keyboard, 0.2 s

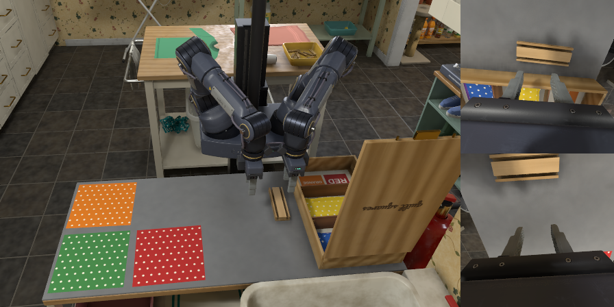R 79 830 888, 0 100 0, 11 0 -99, 47. L 203 829 901, 0 100 0, -11 0 99, 47. Base. Camera 946, 1 62 78, 100 -2 0

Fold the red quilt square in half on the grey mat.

R> a2 L> a2 B 0 -54 0.0
